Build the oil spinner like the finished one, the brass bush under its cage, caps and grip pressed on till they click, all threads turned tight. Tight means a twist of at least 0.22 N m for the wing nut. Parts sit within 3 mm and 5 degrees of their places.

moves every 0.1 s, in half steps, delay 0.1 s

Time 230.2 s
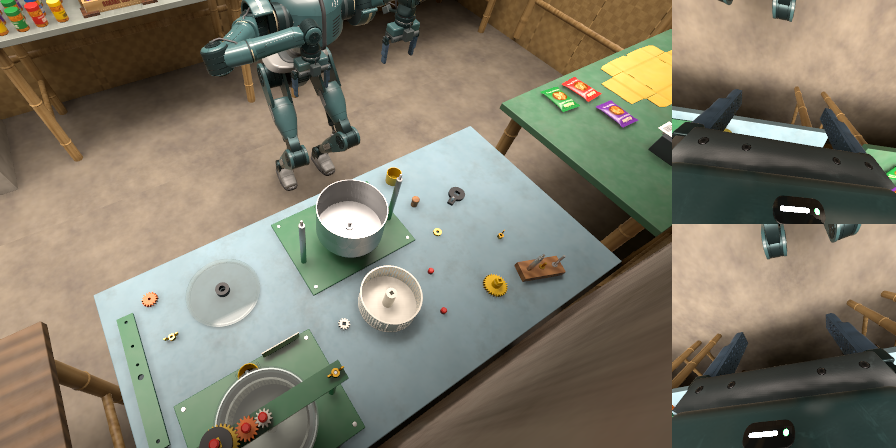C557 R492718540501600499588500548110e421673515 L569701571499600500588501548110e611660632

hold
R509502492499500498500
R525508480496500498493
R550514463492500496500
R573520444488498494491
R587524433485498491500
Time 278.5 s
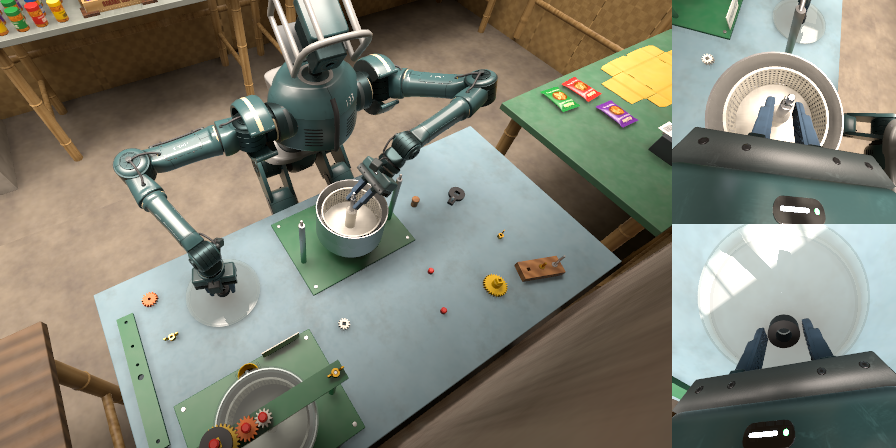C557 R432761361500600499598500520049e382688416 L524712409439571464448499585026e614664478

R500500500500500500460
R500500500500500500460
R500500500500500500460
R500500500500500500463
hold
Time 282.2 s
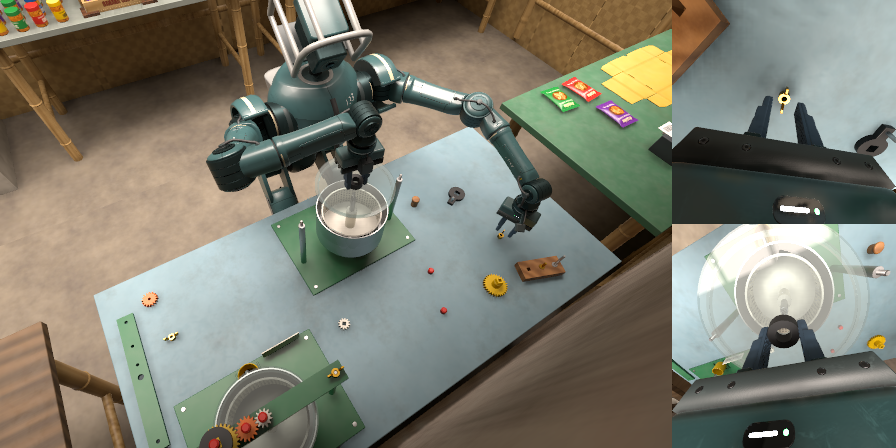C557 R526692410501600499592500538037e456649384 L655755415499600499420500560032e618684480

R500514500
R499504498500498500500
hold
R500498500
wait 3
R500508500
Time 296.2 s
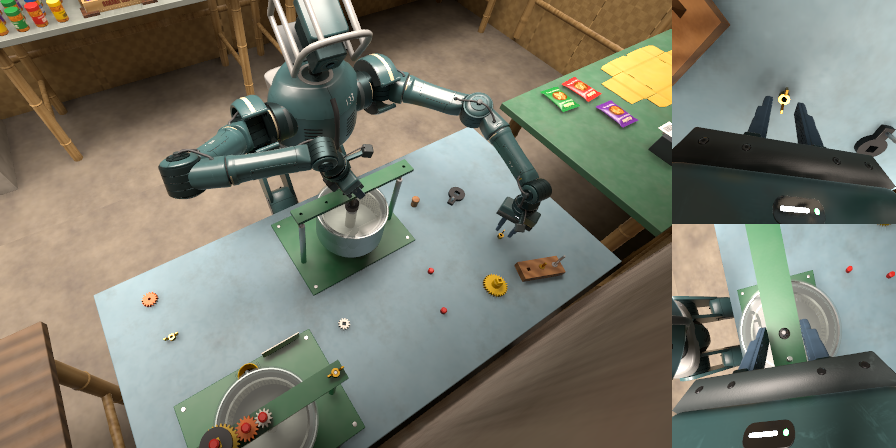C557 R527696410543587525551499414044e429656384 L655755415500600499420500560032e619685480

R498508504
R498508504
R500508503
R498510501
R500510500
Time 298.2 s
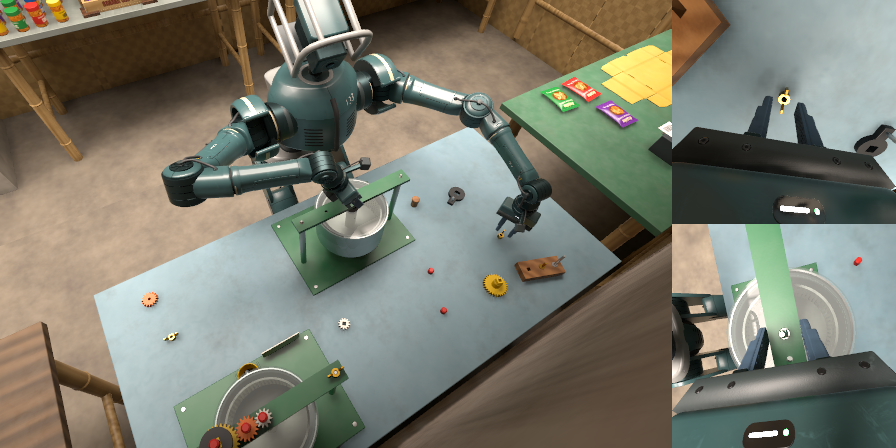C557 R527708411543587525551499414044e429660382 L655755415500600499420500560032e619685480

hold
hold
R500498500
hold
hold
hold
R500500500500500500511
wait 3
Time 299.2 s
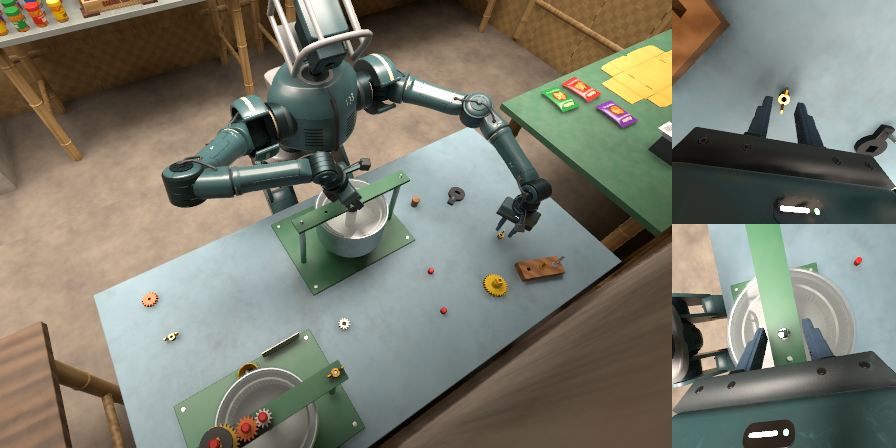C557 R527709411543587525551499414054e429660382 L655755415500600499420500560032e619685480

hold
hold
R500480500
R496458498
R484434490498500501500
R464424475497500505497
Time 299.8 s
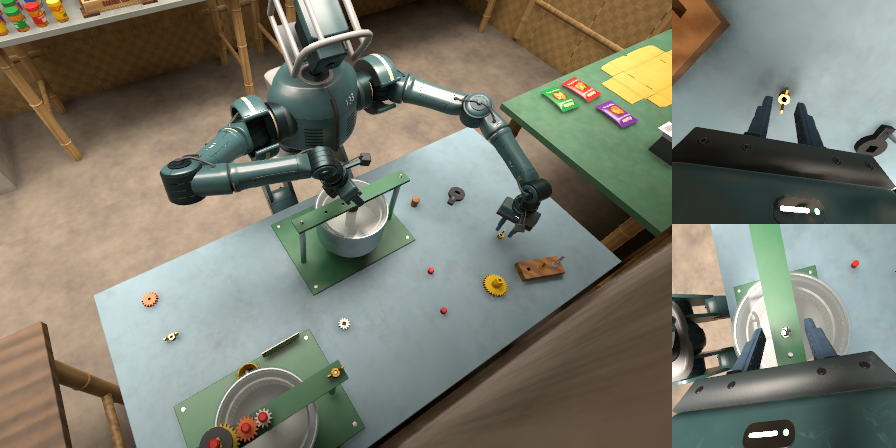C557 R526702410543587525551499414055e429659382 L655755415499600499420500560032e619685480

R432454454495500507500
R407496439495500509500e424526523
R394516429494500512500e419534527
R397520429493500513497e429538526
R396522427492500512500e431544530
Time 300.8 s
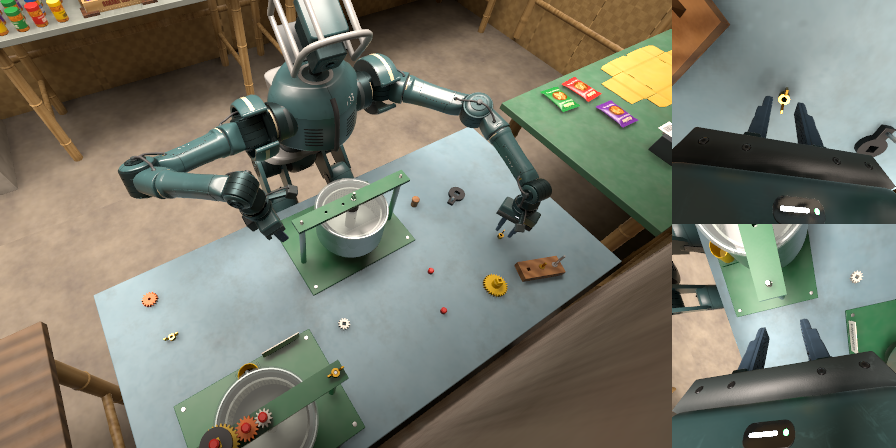C557 R474701376526595514550499414045e397674397 L655755415499600499420500560032e619685480

R394520426492500512500
R396522427492500512496
R396522427493500513500
R394520426493500513500
R394520426493500513500
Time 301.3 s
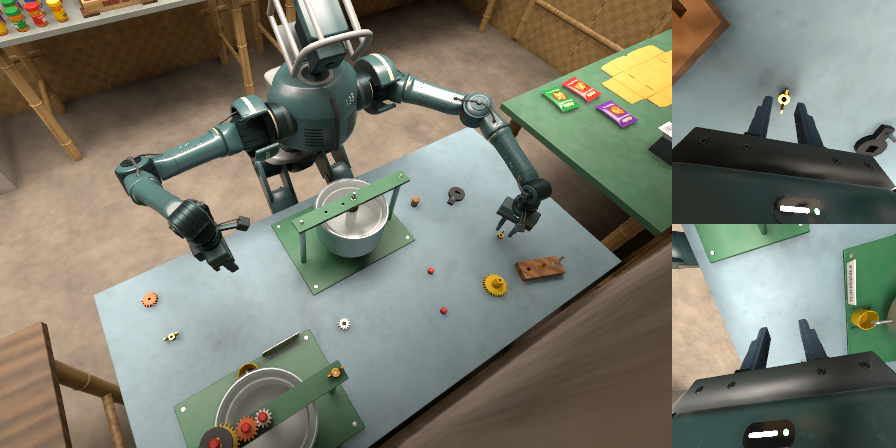C557 R445707356516598509550499414041e390681403 L655755415499600499420500560032e619685480

R394520426492500512496
R393520424492500512500
R394522426490500513500
R401532431491500515500
R409542435492500512497
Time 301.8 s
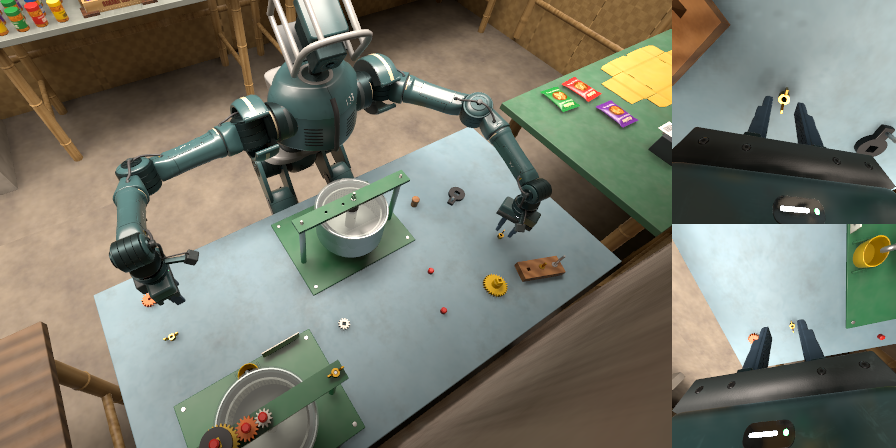C557 R416712337506600502550499414037e389682404 L655755415500600499420500560032e619685480

R429562450495500509500
R450580463495500507500
R472588479497500505500
R488588492
R497588497
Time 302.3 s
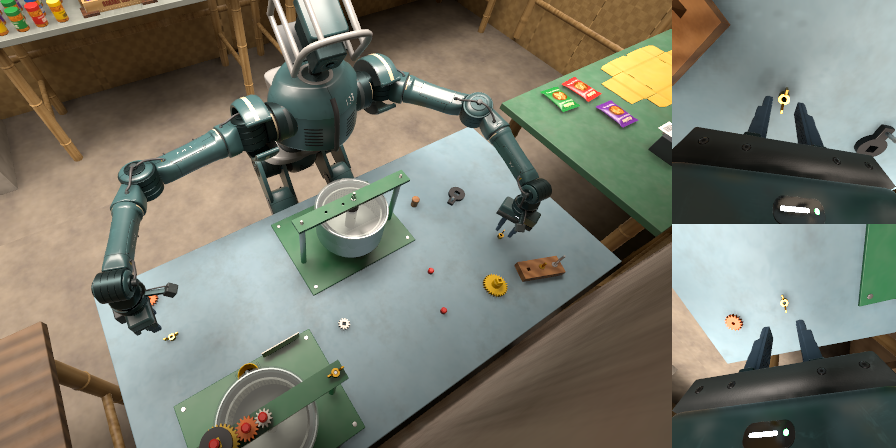C557 R401732327499600500550500414034e391684402 L655755415500600499420500560032e619685480

R500584500
R500576500
R500566500
R500550500
R500530500
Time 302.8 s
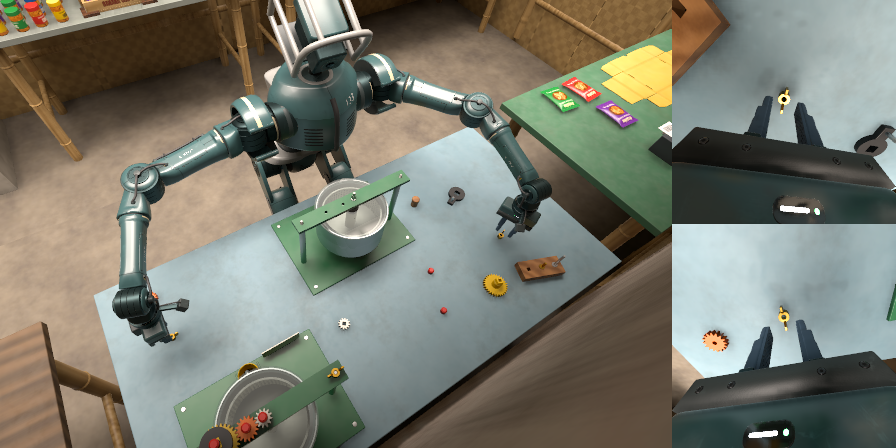C557 R401753327499600499550500414034e391686402 L655755415500600499420500560032e619685480

R500514500
hold
hold
R500500500500502500500
hold
hold
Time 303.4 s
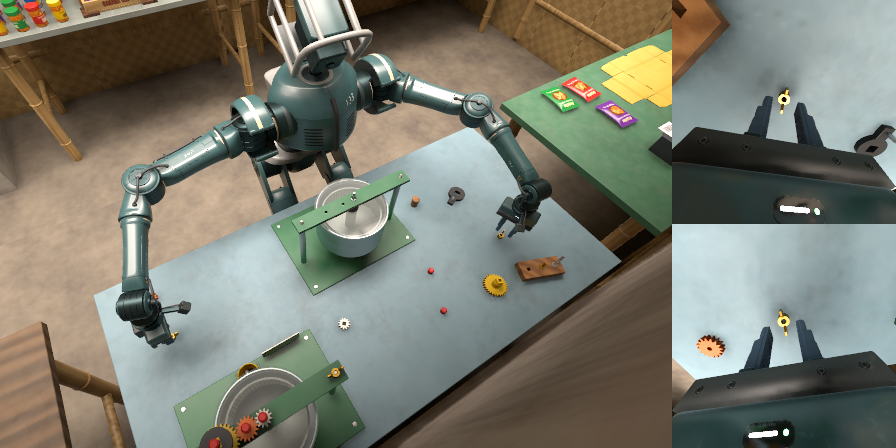C557 R401756327499600499550500413034e391687401 L655755415500600499420500560032e619685480

hold
R501508502
R501518502499500498493
R503532500
R500538500500500500500
R500528500
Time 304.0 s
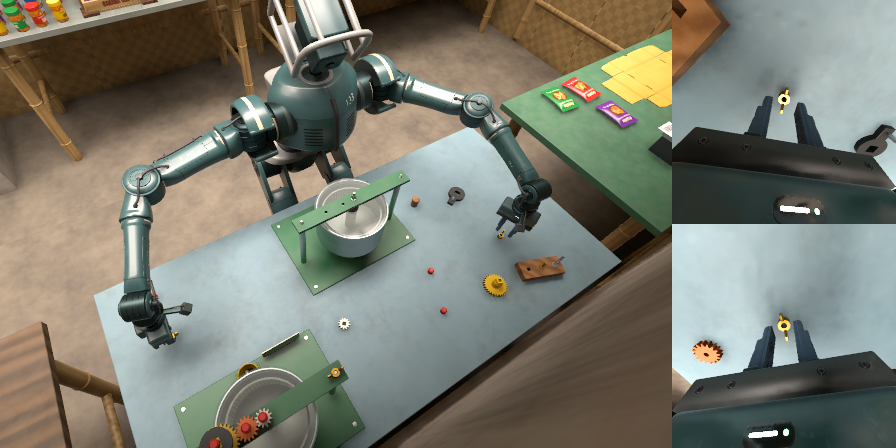C557 R401760327500600499550499413027e391687401 L655755415500600499420500560032e619685480

R500512500
R500504500
hold
hold
R500500500500500500473
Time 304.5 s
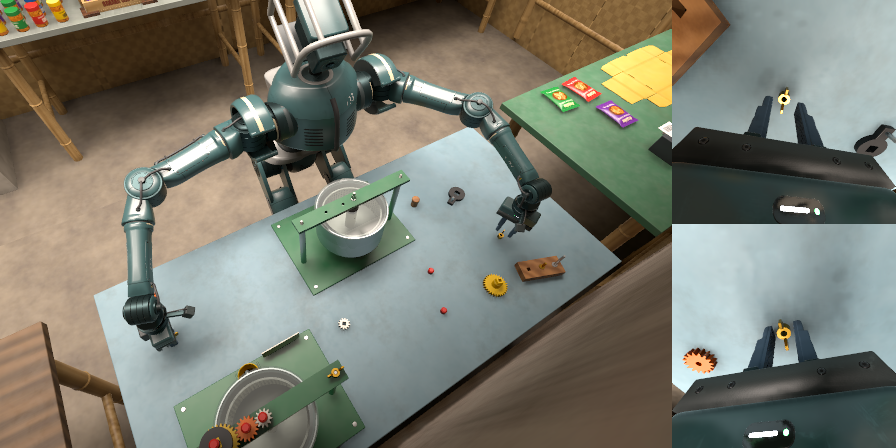C557 R402764327499600499550499413027e392688400 L655755415500600499420500560032e619685480

hold
hold
hold
hold
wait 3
R500478500
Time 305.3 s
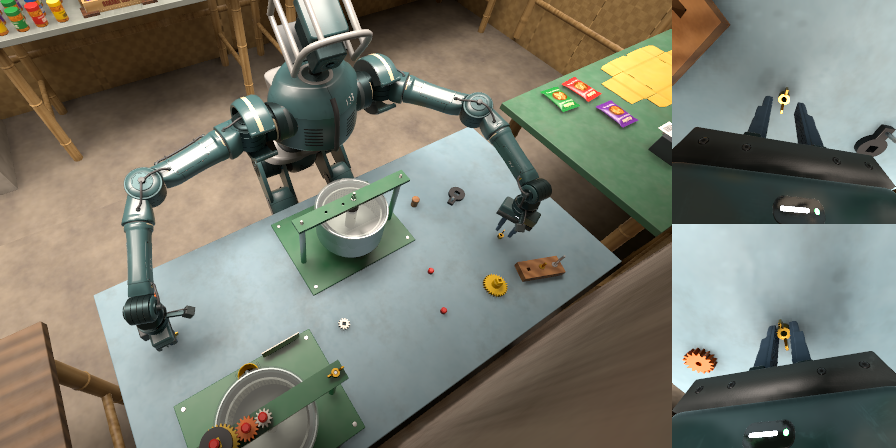C557 R402764327499600499550499413017e392688400 L655755415500600499420500560032e619685480

R505454503
R528436521
R553426537
R571426550
R583432559
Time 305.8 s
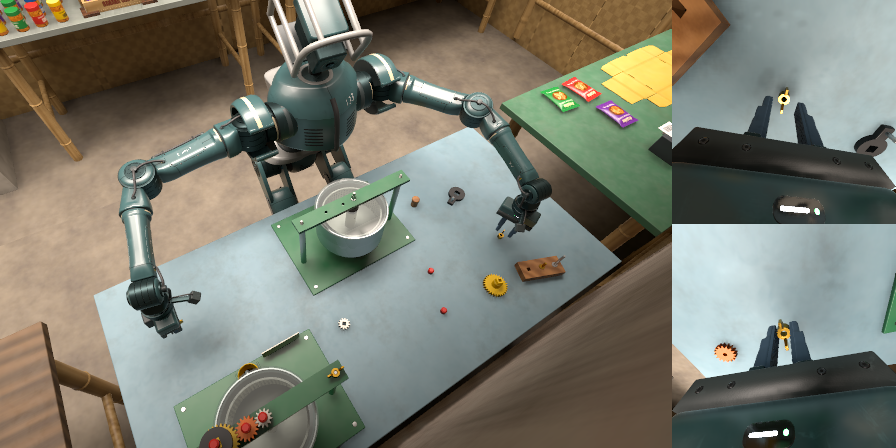C557 R410748333500600498550499413017e388687405 L655755415500600499420500560032e619685480

R587436561
R589436562
R589438562502498499500
R590438564
R589438562
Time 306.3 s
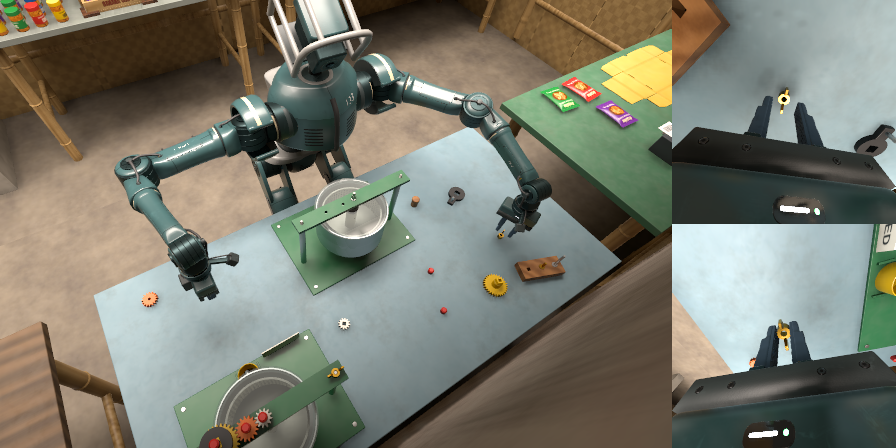C557 R434731350500600498550498413017e386686409 L655755415500600499420500560032e619685480

R591436563
R591436563503498500500
R590436564e539472459
R589438562e545462456
R587436561
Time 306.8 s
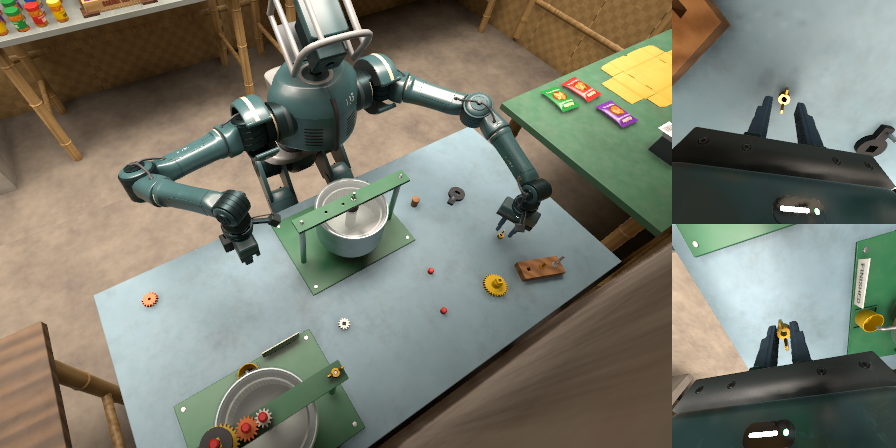C557 R458713367500600498551499414017e392682400 L655755415500600499420500560032e619684480

R587438561
R582442557
R574446551502498499500
R568454546
R557476539
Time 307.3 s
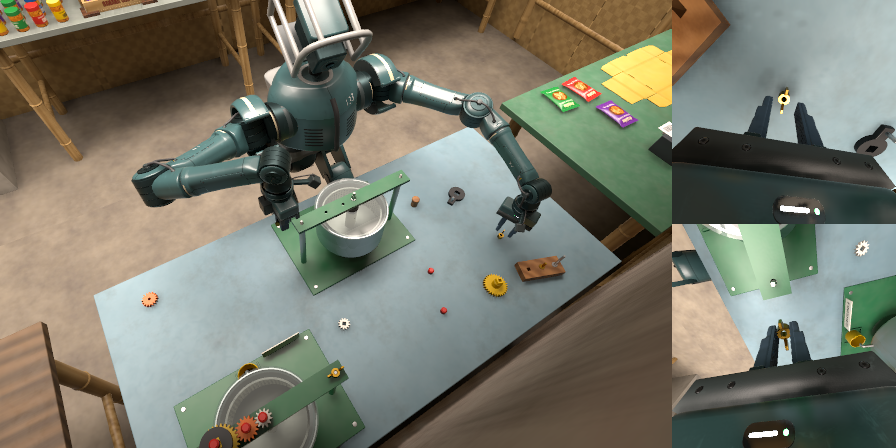C557 R481697382500600499551499414017e409670388 L655755415500600499420500560032e619685480

R548498534e538474487
R532520521
R515532509
R504532502
R500520500
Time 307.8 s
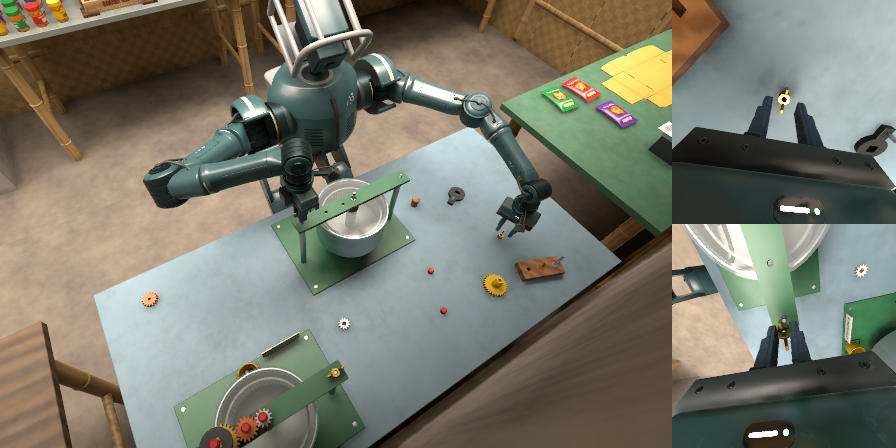C557 R490700388500600499551499414017e417665384 L655755415500600499420500560032e619685480

R500510500
hold
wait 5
R500502500
R500506500
R500510500
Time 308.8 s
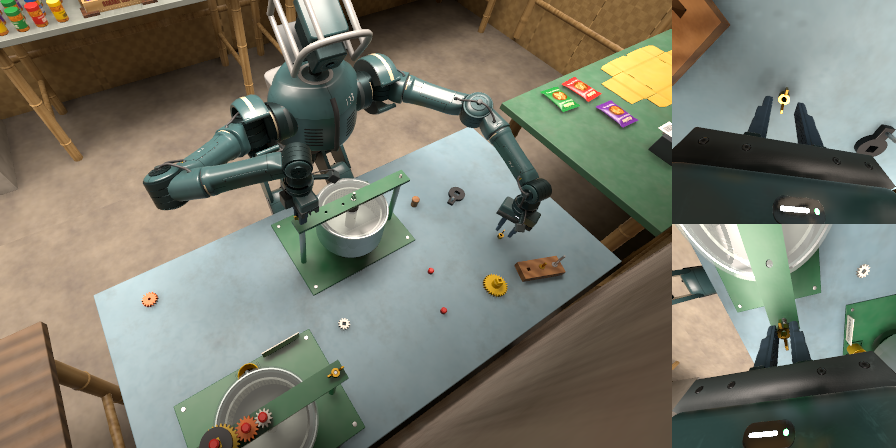C557 R490702388500600499551499414017e417667384 L655755415500600499420500560032e619685480

R500512500499500498500
R500512500
R500510500
R500510500
R500512500
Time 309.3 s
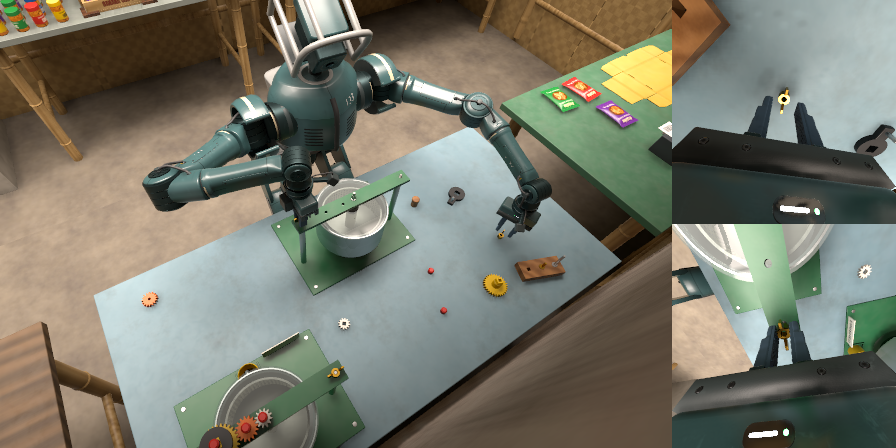C557 R490705388501600499551498414017e416668384 L655755415500600499420500560032e619685480

R500512500
R500510500
R500500500
hold
hold
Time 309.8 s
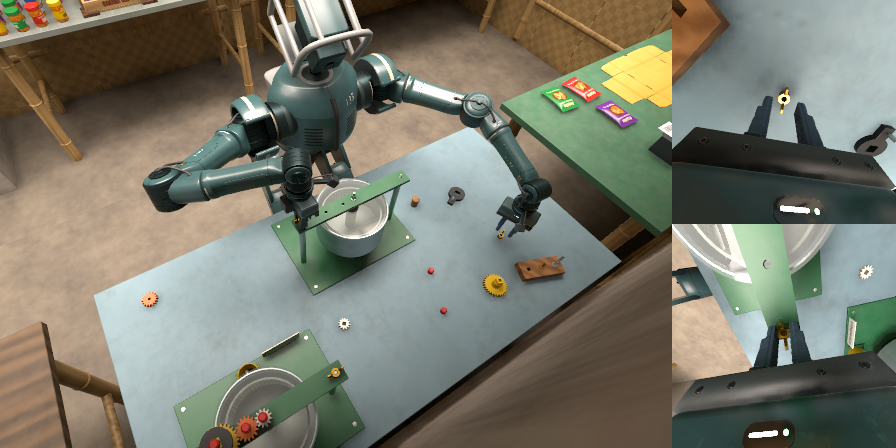C557 R490706388501600499551498414017e416669384 L655755415500600499420500560032e619685480

hold
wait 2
R500500500500546500500
R500500500500590500500
R500500500500604500500
R500500500500606500500e494488505
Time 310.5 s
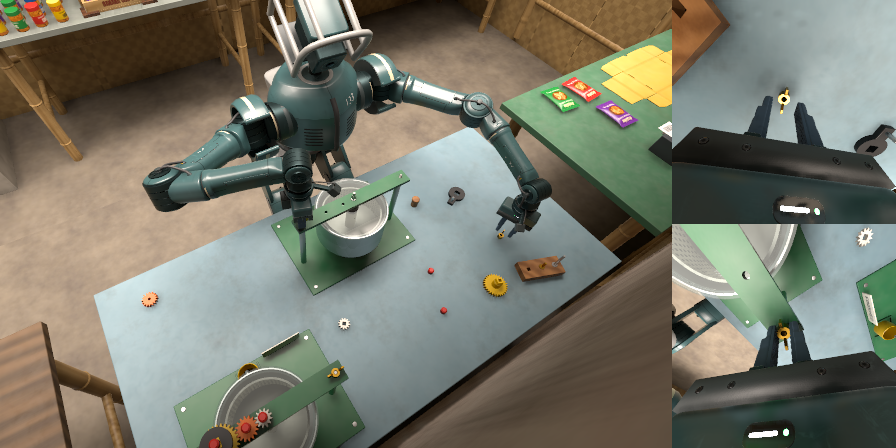C557 R490706388501600499510498401017e416668384 L655755415500600499420500560032e619685480

R500500500500608500500
R499502498502598499523
R499502498502560499500
R499500498500522500500
hold
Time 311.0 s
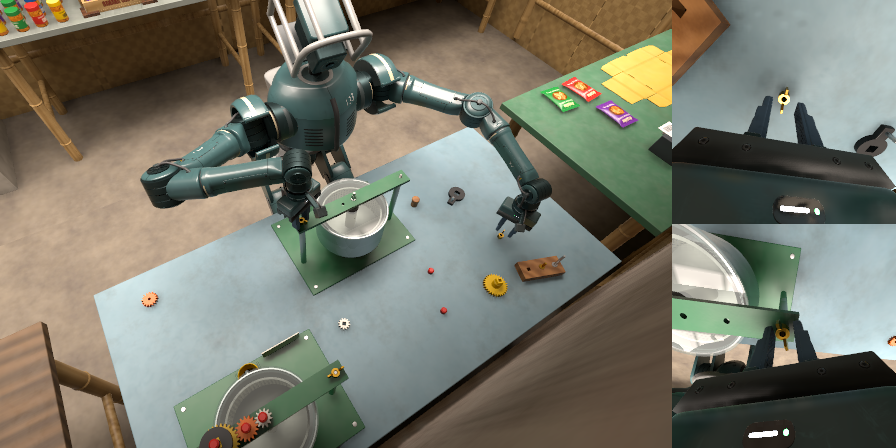C557 R490706388501600499437500422031e415667385 L655755415500600499420500560032e619685480

hold
hold
R500498503
R498488514
R494480528
R493486536500492503500
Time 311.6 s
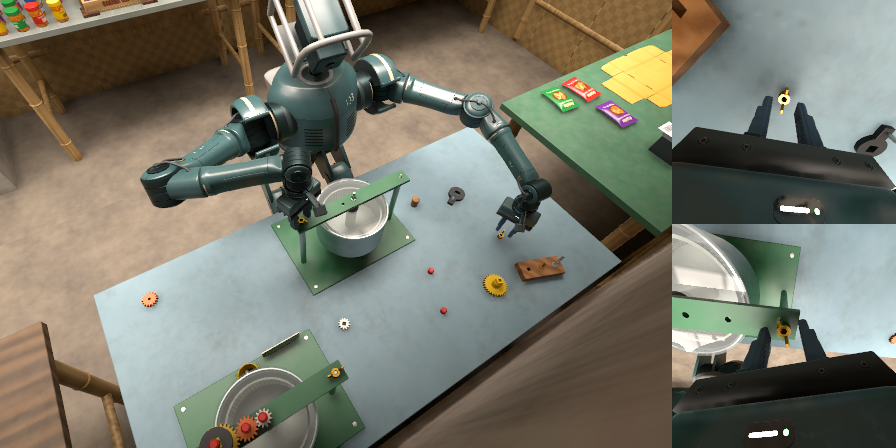C557 R490705390501600499437500422040e416666385 L655755415500600499420500560032e619685480

R497496538501484502500
R511500530500482500500e513488497
R525500518500480500500e525482493
R538500503500480500500
R540500486502480499500
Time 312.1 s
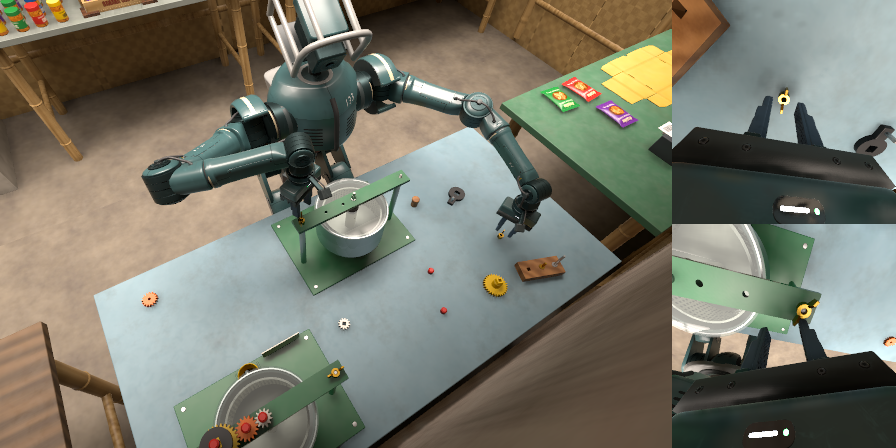C557 R491703398500600498448499415040e418663385 L655755415500600499420500560032e619684480

R530500473502480499500
R519502467500480500500
R492502471500480500500
R472500474499482498500
R457500488499482498500
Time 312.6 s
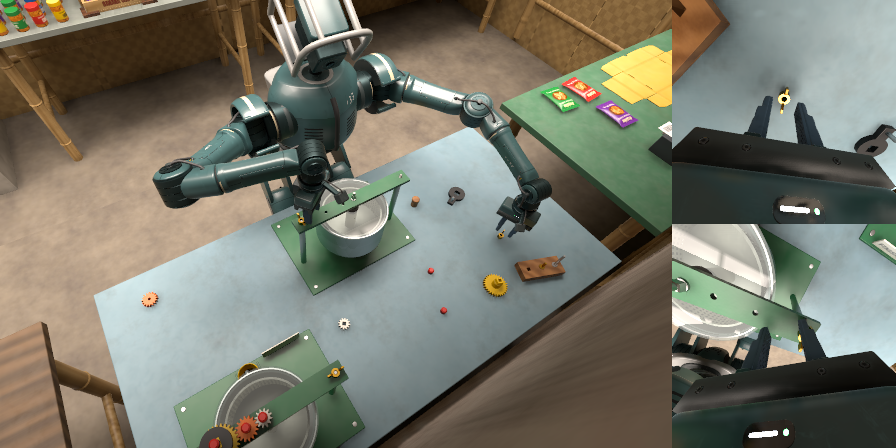C557 R497703392500600499465499406039e423663383 L655755415499600499420500560032e619684480

R450502504500480500500
R455502521501480502500
R468500531500482500500
R491500533500482500500
R511500530501482502500
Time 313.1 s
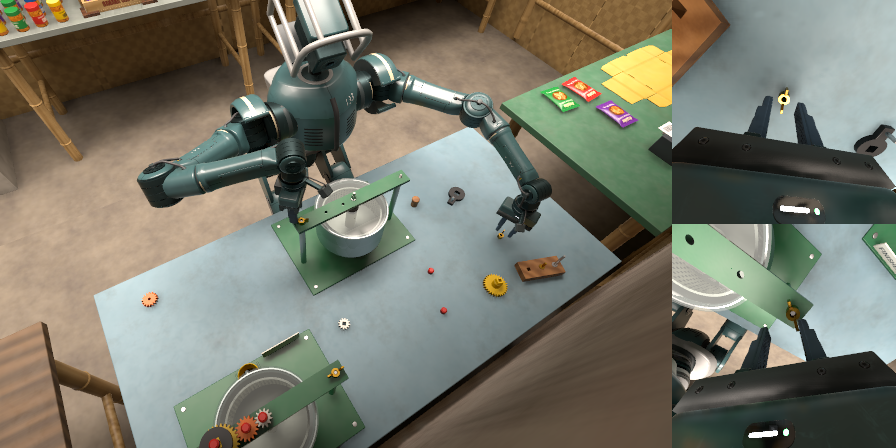C557 R486704394501600499482499402040e413667386 L655755415499600499420500560032e619684480

R530500522501480502500
R542502507500480500500e543482486
R540502489500480500500
R531500478500480500500
R511500466499482498500
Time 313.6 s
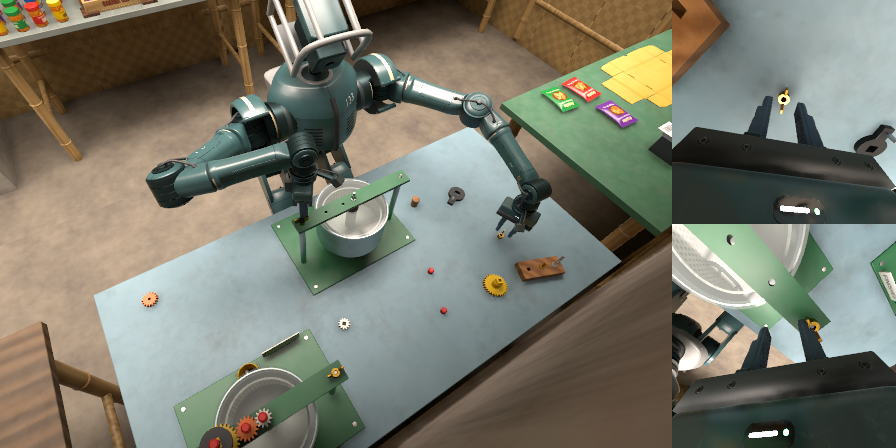C557 R493704398499600499501499400038e421664383 L655755415500600499420500560032e619685480

R489500460500482500500
R467500472500482500500
R452500482499482498500
R449502497498482501500
R456502512498480501500
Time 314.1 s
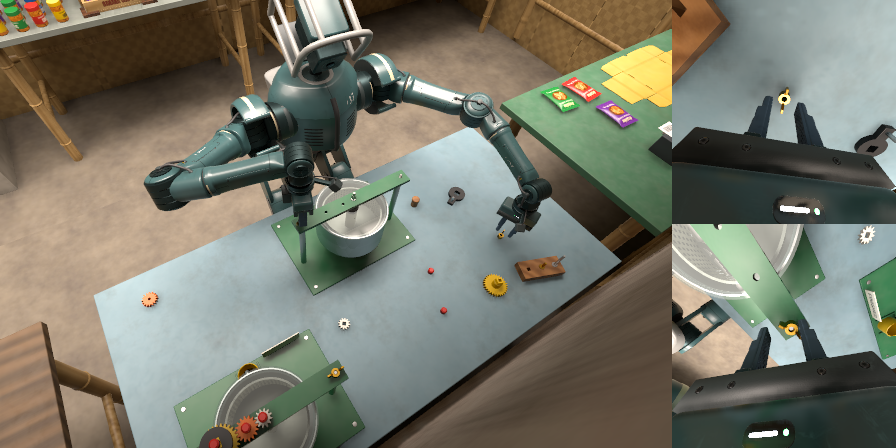C557 R489704391501600499519499402040e416668385 L655755415499600499420500560032e619684480

R476500524500480500500
R494500531501482502500
R515500532501482502500
R531500526500480500500
R539500510500480500500e537482486
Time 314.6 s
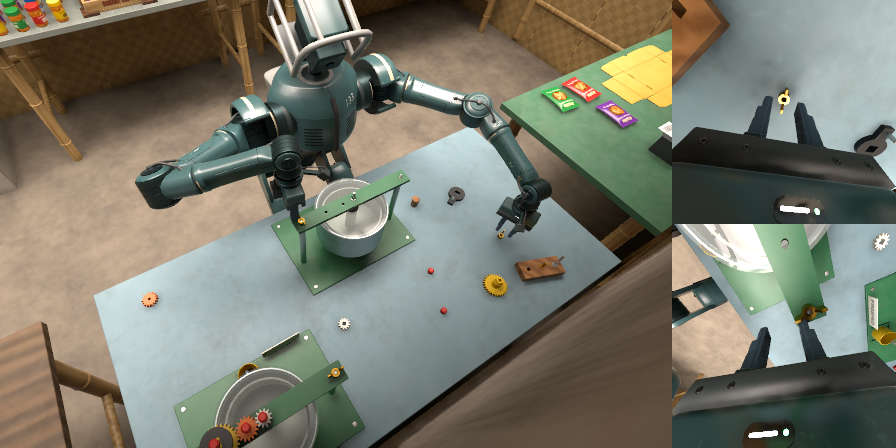C557 R484704396500600499536499407040e412669386 L655755415500600499420500560032e619685480

R539500497500480500500
R527500479502482499500
R511500463502482499500
R486500460499480498500
R470500463499480498500
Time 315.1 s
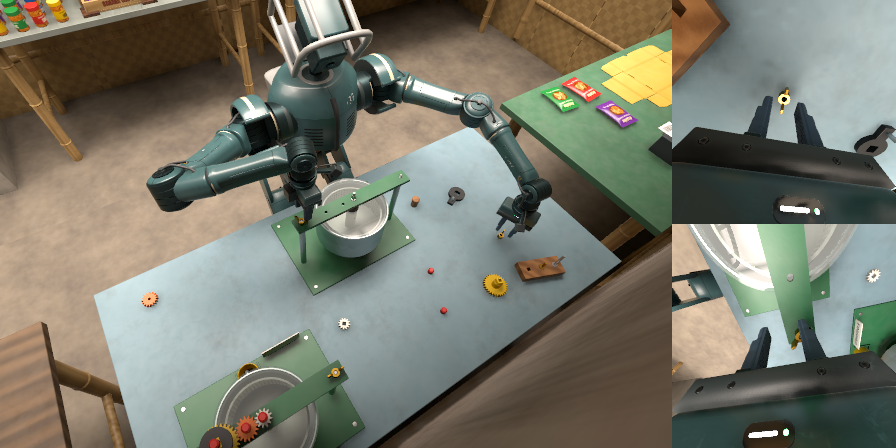C557 R491704394500600500553500415039e419667383 L655755415500600499420500560032e619685480

R457502473500482500500
R454502488500482500500
R465500508498482501500
R479500525498482501500
R496502534500480500500
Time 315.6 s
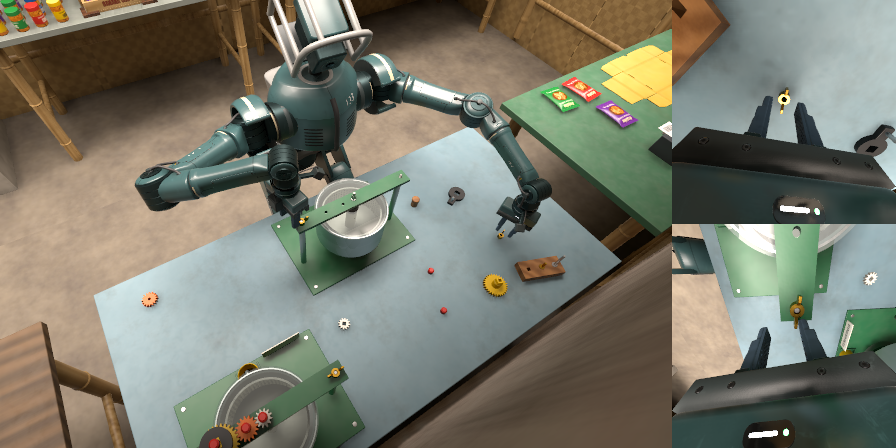C557 R482704389501600499567499426040e410672387 L655755415499600499420500560032e619685480

R513502536501480502500
R528500529501482502500
R537500517500482500500e534482485
R533500496500480500500
R526500474500480500500
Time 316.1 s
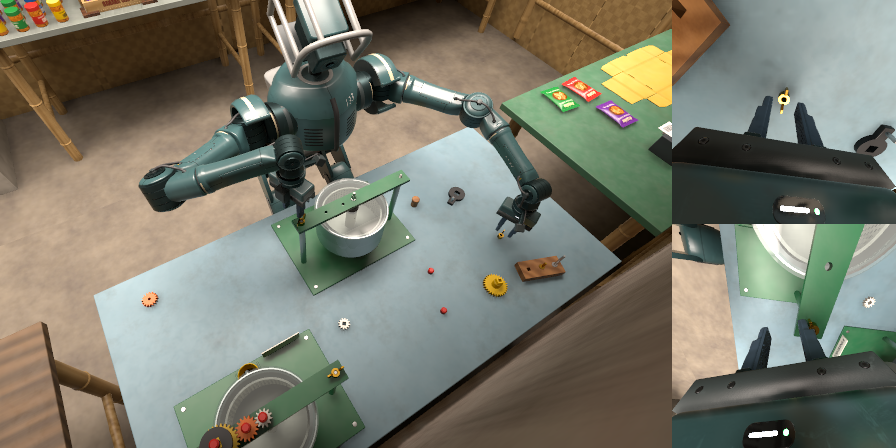C557 R486704397500600499579499439039e414670385 L655755415500600499420500560032e619685480

R509502460502482499500
R496500454500482497482
R501500466
R510502487498498501500
hold
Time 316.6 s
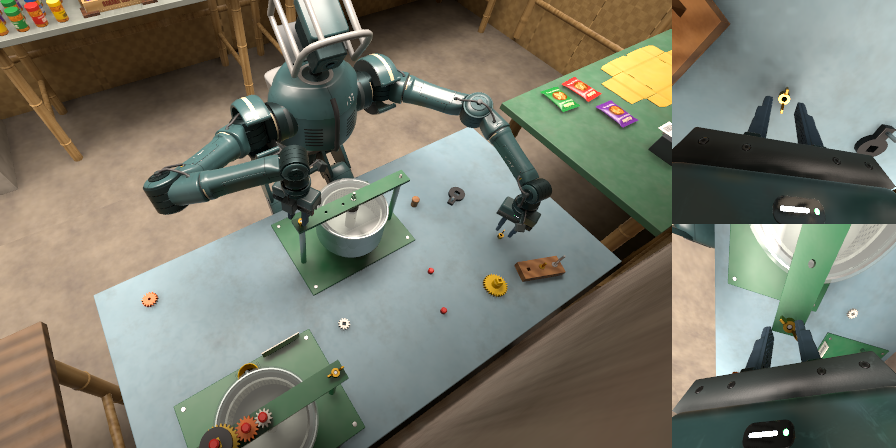C557 R489704389501600499588499453027e416671384 L655755415500600499420500560032e619685480

R504500499
hold
hold
R500500500500530500500
R500500500500558500500
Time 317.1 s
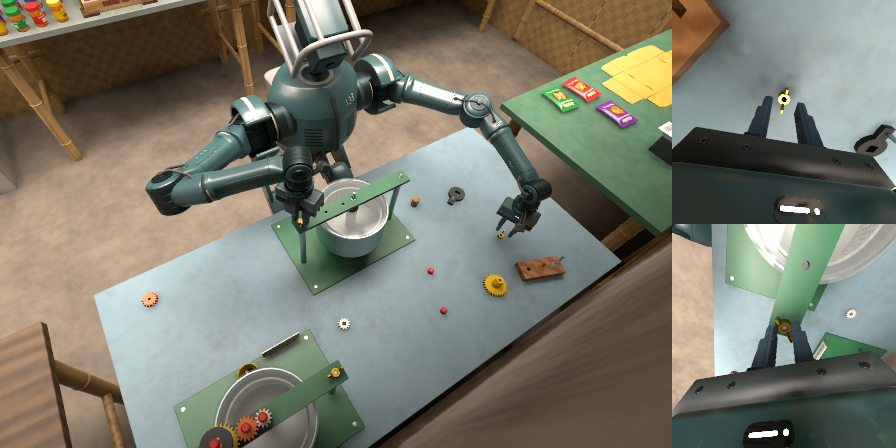C557 R490704388500600499588500453021e418670383 L655755415500600499420500560032e619685480

R500500500499566498500
R500500500499566498500e494490505
R497500500500554500500
R497500500500544500500
R498500501500538500500
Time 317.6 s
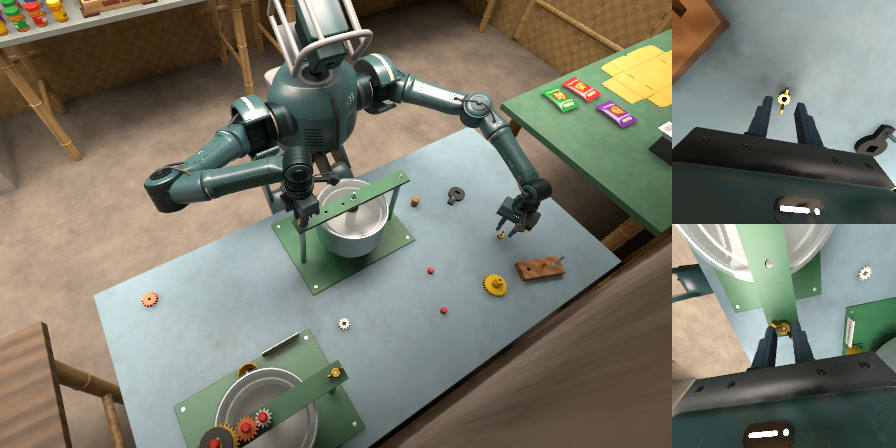C557 R490704388500600499549499413021e417669384 L655755415499600499420500560032e619685480

R498500501500536500500
R498500501500536500500
R498500501500534500500
R500500500500534500500
R500500500501536502500
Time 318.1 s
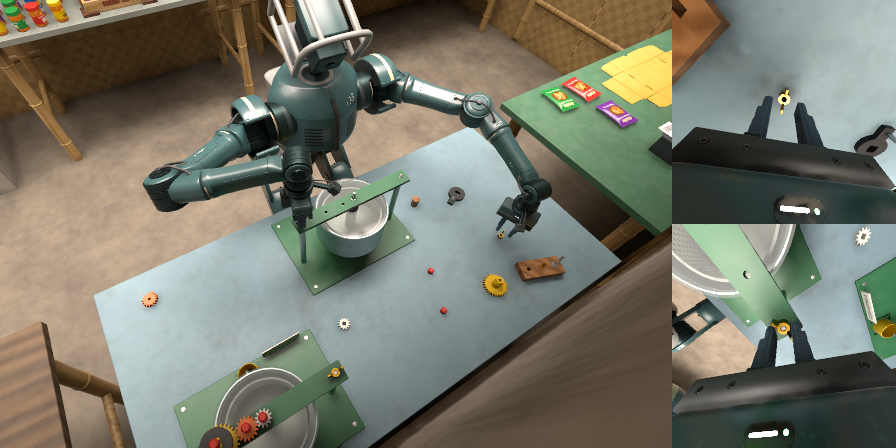C557 R490704388501600499516499401021e416668384 L655755415499600499420500560032e619685480

R498500501501536502500
R498500501500536500500e497488505
R498500501500536500500
R498500501500536500500
R500500500500536500500
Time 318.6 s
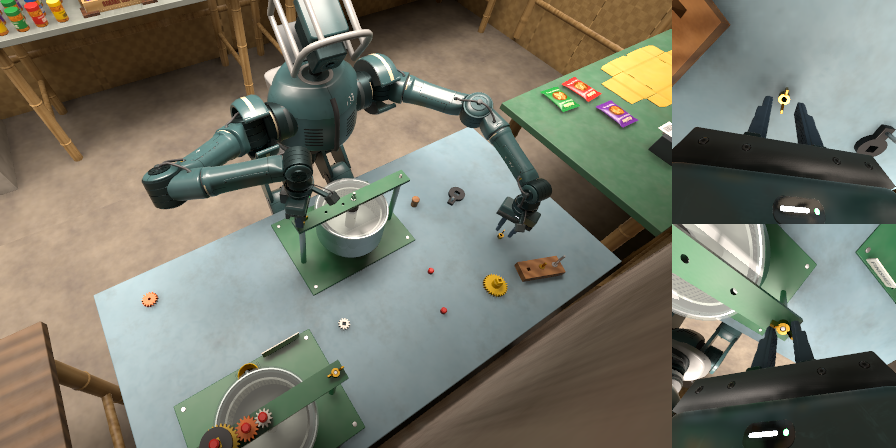C557 R490704388500600499482499402022e416666385 L655755415500600499420500560032e619685480

R500500500500534500500
R500500500500528500500
R500500500500518500500
R500500500500496500500
hold
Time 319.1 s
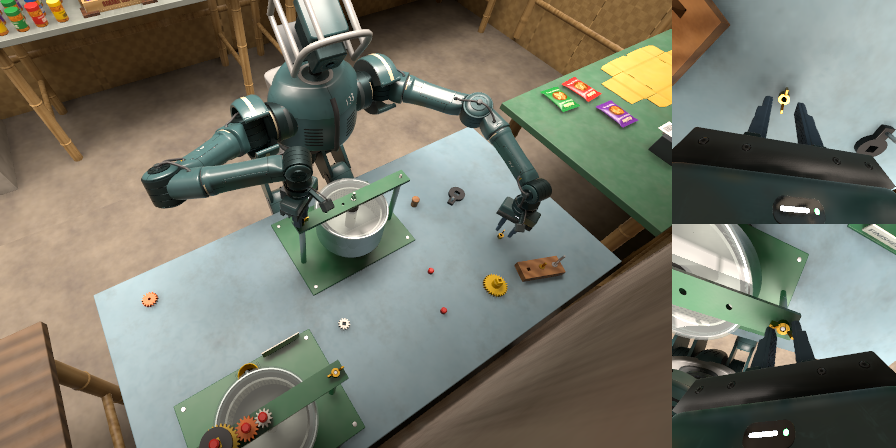C557 R490704388500600499457499410023e416666385 L655755415500600499420500560032e619685480

hold
hold
hold
L501508502
L503518503500500500495
L501530502
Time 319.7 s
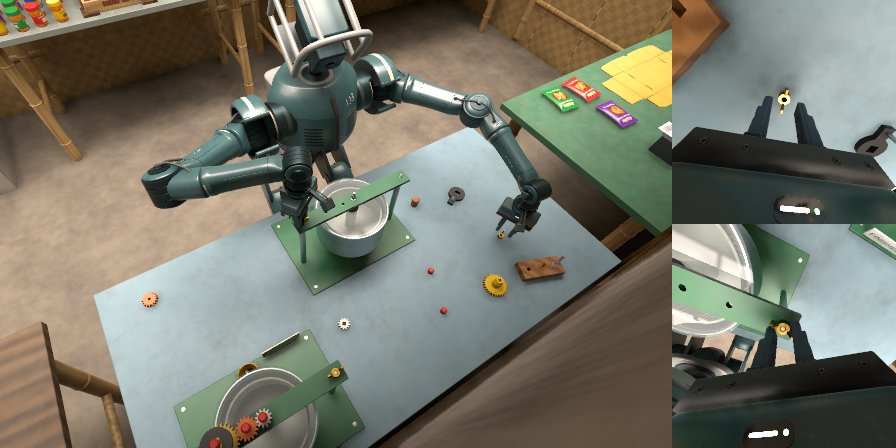C557 R490704388500600499460499408022e416666385 L655755415500600499420500560032e619685480

L500538500
L498530501
L500514500
hold
hold
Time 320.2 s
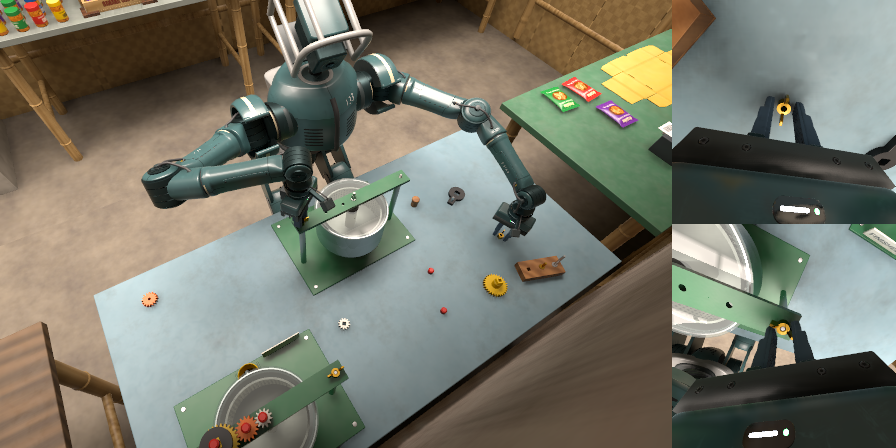C557 R490704388500600499460499408022e416666385 L655763416499600499420500560027e618689479

L500500500500500500473
hold
hold
hold
hold
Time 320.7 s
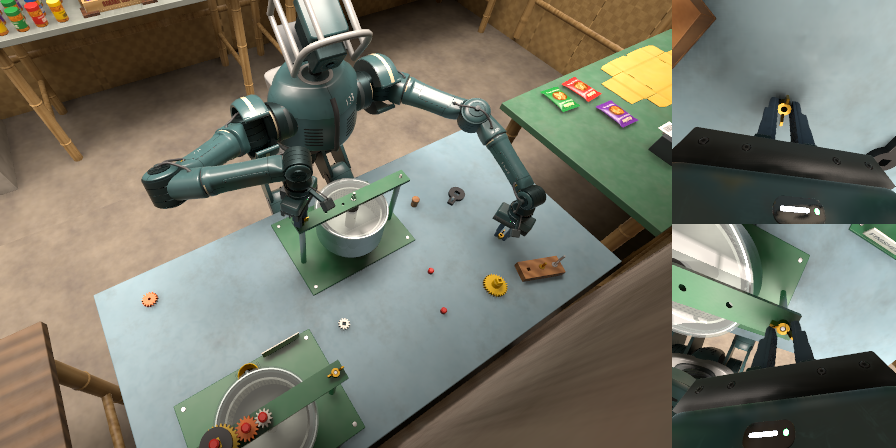C557 R490704388500600499460499408022e416666385 L655763416500600499420500560017e618689479

hold
R500478500500502500510 L500478500
R502456496500502500513 L496450501
R517442473500508500500 L484416503
R533458448500516500505 L468398505
R546502427500522500500 L441400509
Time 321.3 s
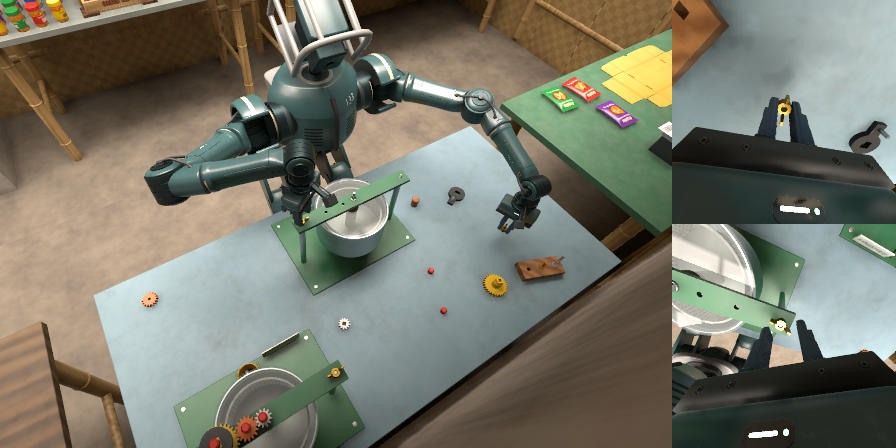C557 R493695384500600499456500410038e419663384 L652749416500600498420501560017e619683482

R554544413500528500504e549504481 L415410512
R559564407500530500500 L399422515
R560566406500528500504 L389432518501502502500e500454538
R560566406499528498500 L387440519e495456529
R559568407497528500500 L387440516
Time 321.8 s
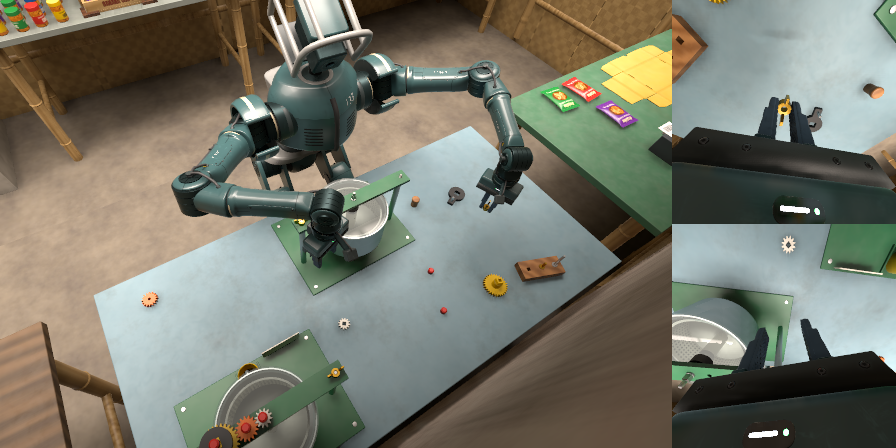C557 R508707360500600500435500424046e434665379 L627726421500600499421501561017e621668495

R552574415497526500500 L384438516
R545580428499522498504 L384440516
R535590444499516498500 L384438516501502502500
R524596463497510500500 L384438516
R512594480497506500500 L387440516e476454483
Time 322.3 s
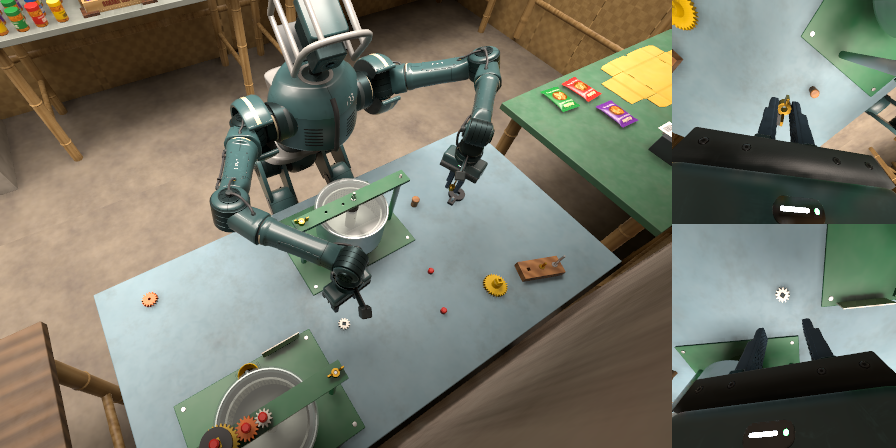C557 R520729340500600500421500439050e452674375 L596710426500600500421500561017e619658498

R504592492 L390442516
R502592499 L398446513501502502500
R500586500 L409454511
R500570503 L421470510
R500548500500502500500 L433488510
